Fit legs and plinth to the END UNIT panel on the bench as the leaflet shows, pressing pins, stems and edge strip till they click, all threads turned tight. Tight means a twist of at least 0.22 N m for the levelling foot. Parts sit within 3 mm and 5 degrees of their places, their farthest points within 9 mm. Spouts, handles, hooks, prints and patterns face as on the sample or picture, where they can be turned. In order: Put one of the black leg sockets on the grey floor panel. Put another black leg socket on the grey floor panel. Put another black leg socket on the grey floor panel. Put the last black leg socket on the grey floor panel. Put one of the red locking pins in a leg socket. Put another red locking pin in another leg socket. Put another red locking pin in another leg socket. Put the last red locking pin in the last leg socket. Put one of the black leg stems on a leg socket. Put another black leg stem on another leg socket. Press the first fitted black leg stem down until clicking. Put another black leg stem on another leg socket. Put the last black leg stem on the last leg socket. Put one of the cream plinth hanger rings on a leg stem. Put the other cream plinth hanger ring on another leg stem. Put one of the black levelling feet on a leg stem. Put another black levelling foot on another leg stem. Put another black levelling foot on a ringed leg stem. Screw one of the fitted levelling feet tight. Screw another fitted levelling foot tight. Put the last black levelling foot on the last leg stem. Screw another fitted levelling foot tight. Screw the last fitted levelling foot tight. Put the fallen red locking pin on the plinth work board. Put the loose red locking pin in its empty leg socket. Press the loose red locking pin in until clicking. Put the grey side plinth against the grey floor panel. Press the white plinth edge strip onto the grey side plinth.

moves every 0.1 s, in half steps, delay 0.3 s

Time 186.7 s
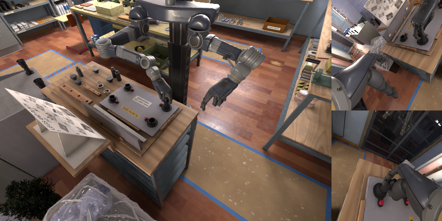C548 R496661420513599489555484418011t490533619i521546620m508572628r489543555l478542551e404610482 L550632382500600500592500540096t515512623i523394624m506394625r490460566l478461560e605618450

R497470503t518496504i502528504m499498498r500498507l501498505e497476500
R489450509t512496502i501516501m499499499r500499504l501499502
R477436515500502500500t508499501i501502501m499496500l500500502
R461442525i500498501r500500502l500500502
R443460533502502501500t503499500e458474541
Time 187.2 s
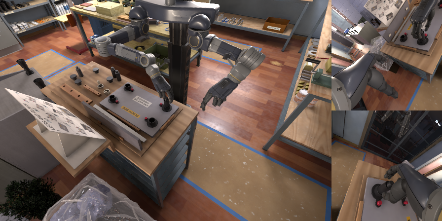C548 R496657420513599489555484418043t508520623i523578625m507578626r490541561l478540555e404608482 L550632382500600500592500540096t515512623i523394624m506394625r490460566l478461560e605617450

R424478544502504501500i500498500r500500502l501500502e446482559
R412490549502506501500r500500502e437494575
R407498552503506503500l501500501e442500582
R405502554503504503500l500500501e444506592
R407502552503504503500e452506598
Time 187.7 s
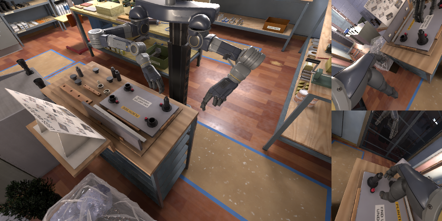C548 R481646428512599489553485416044t515518624i524577625m506577626r490541564l478540558e393600492 L550632382500600500592500540096t515512623i523394624m506394625r490460566l478461560e605617450

R407502552503506503500l500499501e461504600
R407504552503506503500e468512604
R405502551502506501500e478512607
R404504553502506501500e486518608
R404502553503504503500e495522605
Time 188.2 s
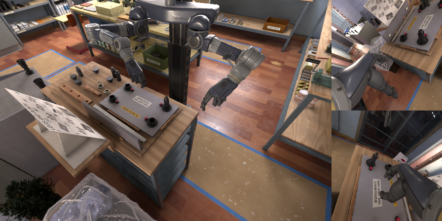C548 R455646442509599491548488413044t515518624i524576625m506577626r490541566l478539559e379602518 L550632382500600500592500540096t515512623i523394624m506394625r490460566l478461560e605618450

R405504551503504503500e505520598
R407504552503506503500e511520596
R407504552503506503500e517522589
R405502551503506503500e521520575
R405504551503506503500e523520569
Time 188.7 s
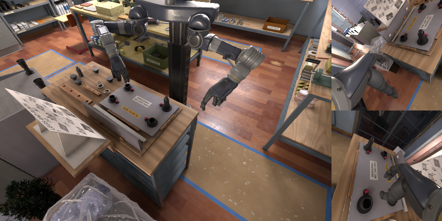C548 R428648456507599492544490411044t515518624i524576625m506577626r490541566l478539560e376606548 L550632382500600500592500540096t515512623i523394624m506394625r490460566l478461560e605617450

R405502551503504503500e524516559
R407504552503504503500e523512550
R407504552503506503500e522510545
R405502551503506503500e519508534
R405502551503506503500e515504526
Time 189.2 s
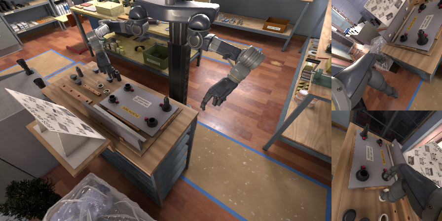C548 R402648470505600494539492408044t515518624i524576625m506577626r490541566l478539560e382613570 L550632382500600500592500540096t515512623i523394624m506394625r490460566l478461560e605617450

R408504551502506501500e513502522
R408504551502506501500e508500512
R407504552503504503500e503500505
R407502552503504503500e498496499
R405502551503506503500e497490497
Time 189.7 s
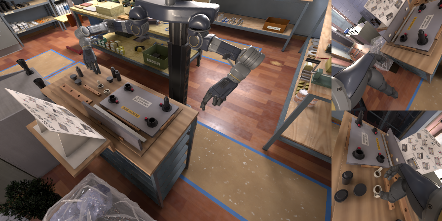C548 R376649484504600495534494406044t515518624i524576625m506577626r490541566l478539560e388615580 L550632382500600500592500540096t515512623i523394624m506394625r490460566l478461560e605618450

R408504551503506503500
R408504551503506503500
R408502551503506503500e485490477
R409504549503506503500e483484473
R415506546503506503500e481486466
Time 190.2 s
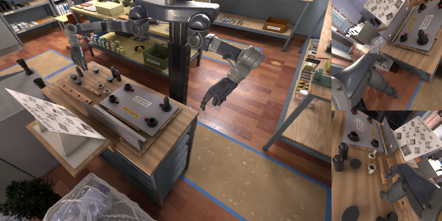C548 R350651498502600498530497405044t515518624i524576625m506577626r490541566l478539560e388614580 L550632382500600500592500540096t515512623i523394624m506394625r490460566l478461560e605617450

R432508537e484486469
R453506528500502503500
R471504520
R483500512502502501500
R492500506
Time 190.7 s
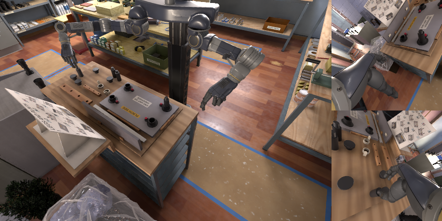C548 R328653509501600499525499403044t515518624i524576625m506577626r490541566l478539560e383611572 L550632382500600500592500540096t515512623i523394624m506394625r490460566l478461560e605617450

R497500503
hold
hold
hold
hold
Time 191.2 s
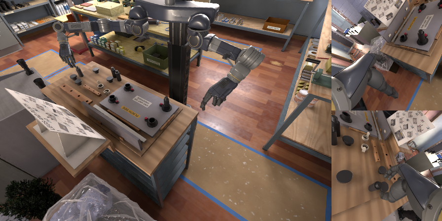C548 R324653512500600500524500403044t515518624i524576625m506577626r490541566l478539560e382610569 L550632382500600500592500540096t515512623i523394624m506394625r490460566l478461560e605617450

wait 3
R509510502
R515520504
R512528505
R506530502
R504532501
R503532500t500504501i500496500m500495500
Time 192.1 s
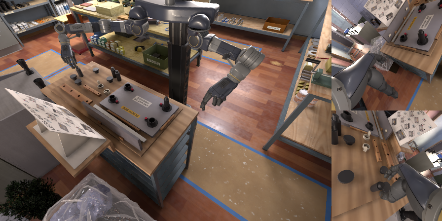C548 R325656512500600500524500403044t515518624i524576625m506577626r490541566l478539560e382612571 L550632382500600500592500540096t515512623i523394624m506394625r490460566l478461560e605617450

R502528501i500495500m500494500
R502522501t500504500i500495500m500494500
R502512501t500505500i500495500m500494500
Rt500505500i500495500m500494500
Rt500505500i500495500m500494500
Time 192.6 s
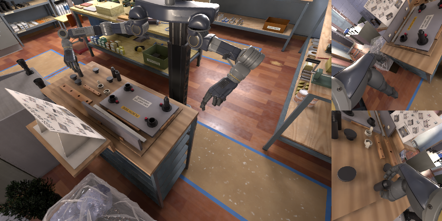C548 R326665512500600500524500403037t515521625i524572625m506572626r490541566l478539560e383617571 L550632382500600500592500540096t515512623i523394624m506394625r490460566l478461560e605617450

Rt500505500i500495500m500494500
Rt500500499i500495500m500500499
Rt501518495i499493498m500492496r500500499l501501499
Rt503535487i498486495m499484493r500500497l501500497
Rt504538485i497484494m499482493l501501497
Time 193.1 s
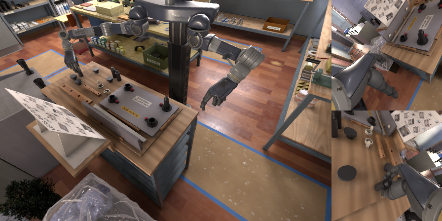C548 R326666512500600500524500403027t515524625i524566626m506566626r490541566l478539560e383618571 L550632382500600500592500540096t515512623i523394624m506394625r490460566l478461560e605617450

Rt504532487i497485494m499484493r500500497
Rt504531488r500500497l501501498
Rl500500498
Rr500500497l500500498
R502496501
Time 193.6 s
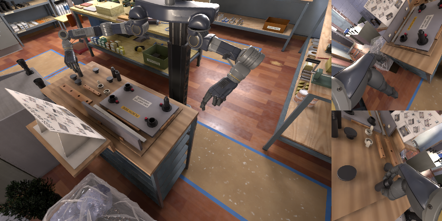C548 R326666512500600500524500403023t515528624i523566625m506565625r490541562l479540556e383618571 L550632382500600500592500540096t515512623i523394624m506394625r490460566l478461560e605617450

R502486501r500501497l500501498e502486504
R504474501
R508460496
R517450488r500501498l500501498
R540454471
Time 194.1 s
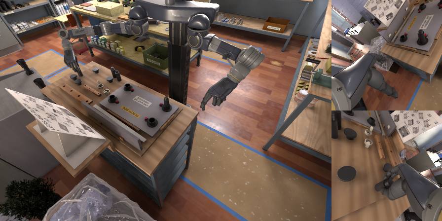C548 R326664512500600500524500403023t515527624i523566625m505565625r490541558l478541553e383617571 L550632382500600500592500540096t515512623i523394624m506394625r490460566l478461560e605617450

R561462452e510492522
R573470441e510494519
R579478436500500500500e507494514
R581486435e502498504
R582492436e500502500
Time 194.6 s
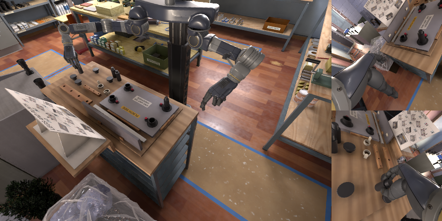C548 R336653503500600500524500403023t515527624i523566625m505565625r490542556l478542551e385613575 L550632382500600500592500540096t515512623i523394624m506394625r490460566l478461560e605618450

R582496436t502531488r500501500e497500495
R581496435e492498485
R582494433e488492480
R582496433e486490476
R581496435e483488465
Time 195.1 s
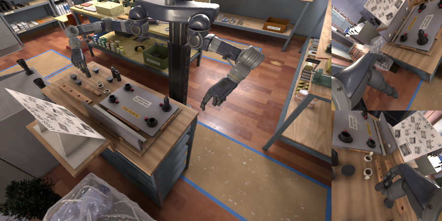C548 R358650485500600500524500403023t515527624i523566625m505565625r490542556l478542551e385612577 L550632382500600500592500540096t515512623i523394624m506394625r490460566l478461560e605618450

R581494435e481484458
R582496436e480484449
R582496436e481482445
R579494436e481480435
R579494436t503533486i498483494m500483492e482480431
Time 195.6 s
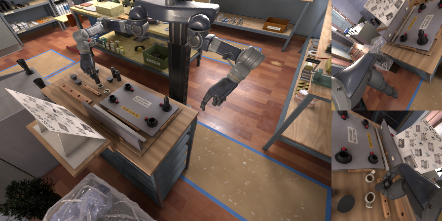C548 R381649466500600501525501403023t515527624i523566625m505565625r490543556l478542551e381609568 L550632382500600500592500540096t515512623i523394624m506394625r490460566l478461560e605618450

R581496435t503531488i498484495m500484493e486476423
R581496435
R581496435t503533486
R582496436t503531488e503478406
R579498436e510480404
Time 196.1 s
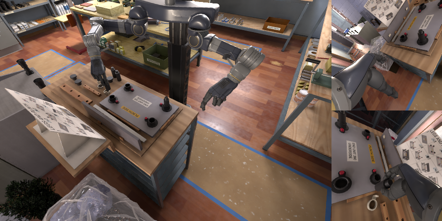C548 R403648448500600500525500403023t515527624i523566625m506565625r490543556l478542551e376602550 L550632382500600500592500540096t515512623i523394624m506394625r490460566l478461560e605617450

R579500436e517486402
R579502436e524488403
R579504436t503533486i498483494e532490402
R579506436t504537483i498481493m500481491e538498404
R579506436t503533486i498483494m500483492e543498411
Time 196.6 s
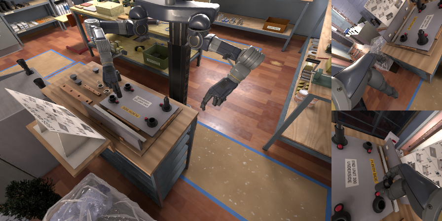C548 R425648429500600500525500403023t515527624i523566625m506565625r490543556l478542551e378597524 L550632382500600500592500540096t515512623i523394624m506394625r490460566l478461560e605617450

R579506436t504537484i497481493m499481491e551498415
R579504436t505540481i496479492m498479490
R578506438t505542479i496478491m499478489
R574508442m500478489
R561508452e557508444
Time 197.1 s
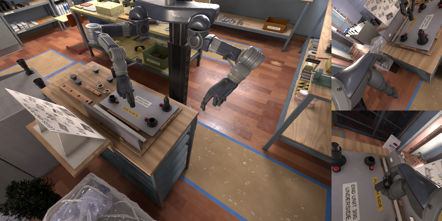C548 R448650410500600500525500403022t515528624i525565625m506565625r490543556l478542551e389595499 L550632382500600500592500540096t515512623i523394624m506394625r490460566l478461560e605618450

R545508465e547500459
R528514479e532506474
R513522490t505539482i497479492m502479490
R504520498t504532487i497483494m502483493r499501499
R499516502t504530488i497484494m500483493
